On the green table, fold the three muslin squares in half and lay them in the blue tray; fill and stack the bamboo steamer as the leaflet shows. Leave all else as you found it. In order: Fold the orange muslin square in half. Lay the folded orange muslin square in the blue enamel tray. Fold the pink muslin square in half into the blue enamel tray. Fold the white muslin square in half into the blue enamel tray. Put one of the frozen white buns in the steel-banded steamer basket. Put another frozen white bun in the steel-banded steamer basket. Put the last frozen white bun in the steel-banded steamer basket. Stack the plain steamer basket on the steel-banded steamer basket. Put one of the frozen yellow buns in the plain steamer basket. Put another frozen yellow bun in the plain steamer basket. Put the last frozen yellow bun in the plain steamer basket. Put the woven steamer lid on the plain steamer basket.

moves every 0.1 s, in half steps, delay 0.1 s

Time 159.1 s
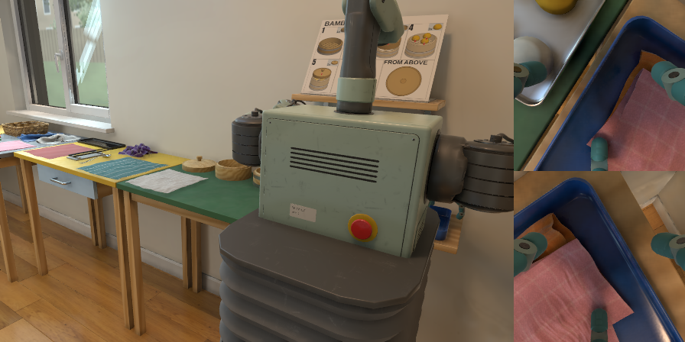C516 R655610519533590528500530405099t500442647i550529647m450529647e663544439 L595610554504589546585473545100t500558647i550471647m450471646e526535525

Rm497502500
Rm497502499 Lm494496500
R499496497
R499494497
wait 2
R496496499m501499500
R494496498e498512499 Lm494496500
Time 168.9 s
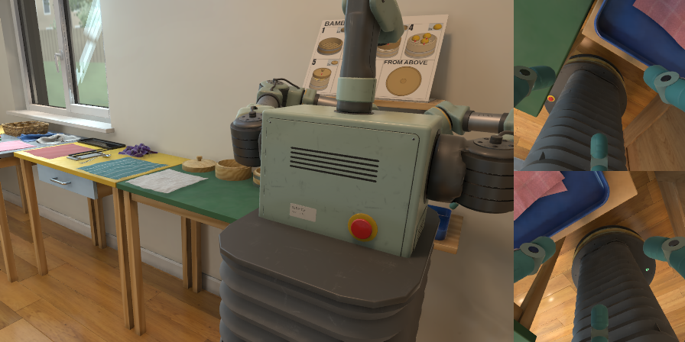C516 R631588486504600495497495400085t500449647i544526647m456526647e668527431 L580588518494600501588505547085t500551647i544475647m456475646e513520526

hold
B499506500
B498517500
B497530499
L489498502 B497542499
B496552500
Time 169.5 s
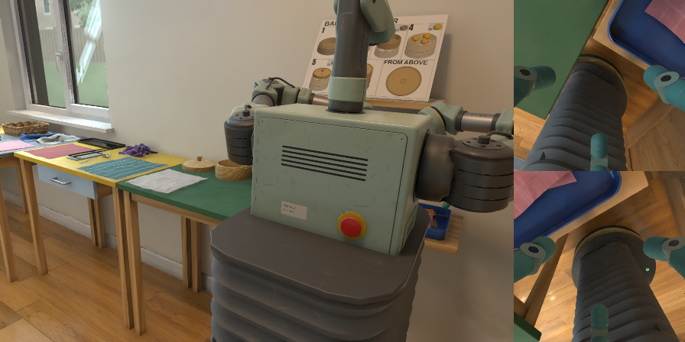C516 R624588489503600495497495400085t500449647i544526647m456526647e663527434 L573588521494600501588505547085t500551647i544475647m456475646e508520529

B494560500
B493565499
B494567499
B494568499
B494566500
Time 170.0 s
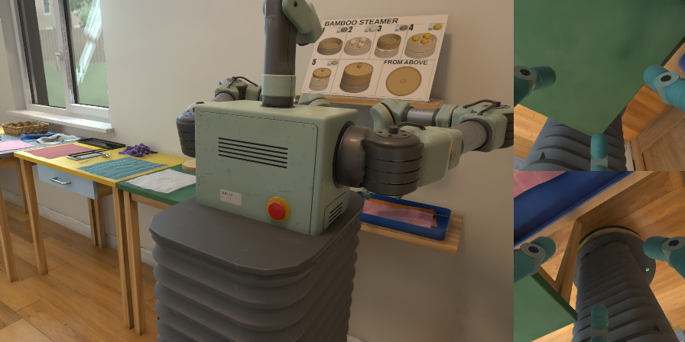C516 R595588504504600495497495400085t500449647i544526647m456526647e636527447 L544588536495600501588504547085t500551647i544475647m456475646e481520542

B494561500
B495554500
B496545499
B497534499
B498521500
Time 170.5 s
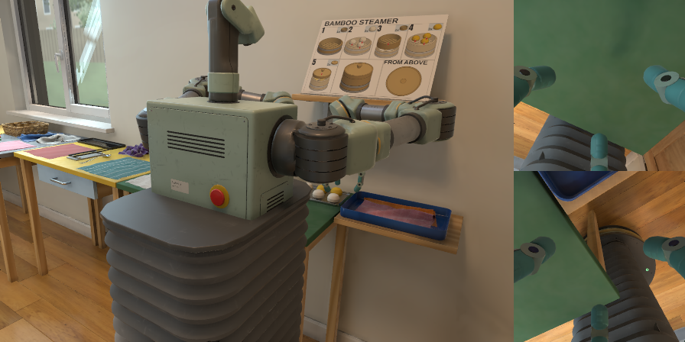C516 R569588517504600495497495400085t500449647i544526647m456526647e609527460 L518588549495600501588504547085t500551647i544475647m456475646e455520556

B499510500
R504498495 B499505500
B500509500
B500516500
B500525500
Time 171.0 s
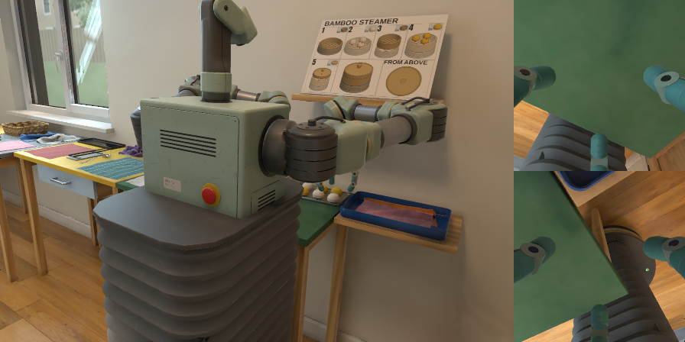C516 R566588518503600495497495400085t500449647i544526647m456526647e603527463 L515588550494600501588505547085t500551647i544475647m456475646e449520559

B499532500
B499539500
B499544500
B499550500
B499555500
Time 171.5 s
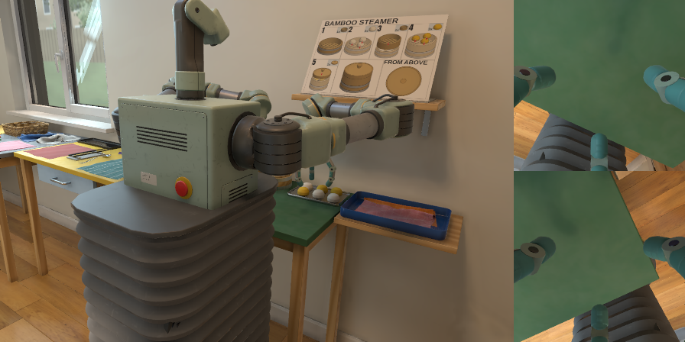C516 R549588529504600495497495400085t500449647i544526647m456526647e588527472 L498588561494600501588505547085t500551647i544475647m456475646e434520568

B499560499
B499564500
B499568500
B499571500
B499573500
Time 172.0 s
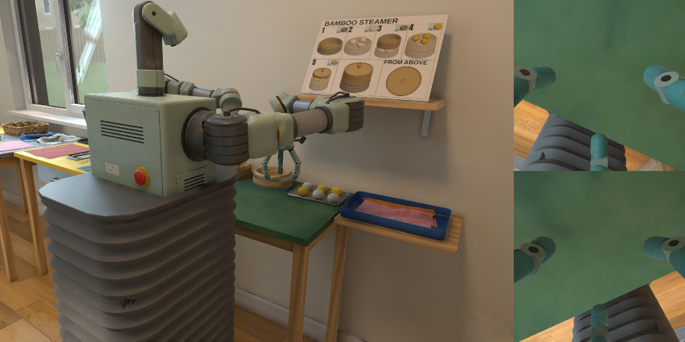C516 R521588545504600495497495400085t500449647i544526647m456526647e562527488 L471588577494600501588505547085t500551647i544475647m456475646e407520584

B499574500
B499575500
B499576500
B499575500
B499574500
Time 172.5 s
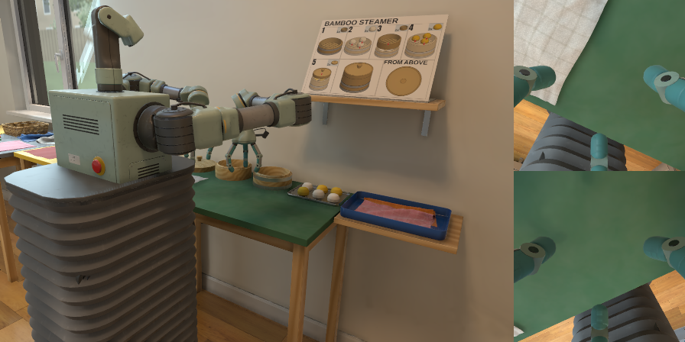C516 R489588565504600495497495400085t500449647i544526647m456526647e529527508 L438588597494600501588505547085t500551647i544475647m456475646e375520603

B499571499
B499569499
B499565500
B499561500
B499556500
